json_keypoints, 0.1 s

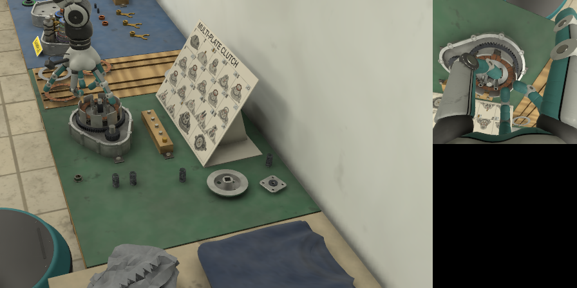R 390 -112 935, 0 -1 -100, 60 80 0, 29, tips 0 -22 132, 104 -33 136, 13 19 133, -13 19 133, -103 -33 137. Base. Camera 136 -1661 1859, 33 74 -58, 93 -37 6
{"arm": {"points": [389.4, -111.3, 1055.3, 375.0, -131.5, 935.4, 404.3, -92.3, 935.3], "thumb": [0.0, -22.2, 132.2], "index": [103.7, -33.4, 136.5], "middle": [13.0, 18.6, 133.0], "ring": [-12.7, 18.7, 132.5], "little": [-103.0, -33.2, 136.7]}, "base": [0.0, 0.0, 0.000]}

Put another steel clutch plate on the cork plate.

{"arm": {"points": [391.3, -59.2, 1058.1, 379.9, -81.0, 938.1, 403.0, -37.6, 938.1], "thumb": [0.0, -21.7, 132.3], "index": [110.5, -35.7, 131.2], "middle": [13.0, 18.3, 133.0], "ring": [-12.6, 18.2, 132.2], "little": [-109.8, -35.5, 131.6]}, "base": [-0.1, -0.2, 0.000]}
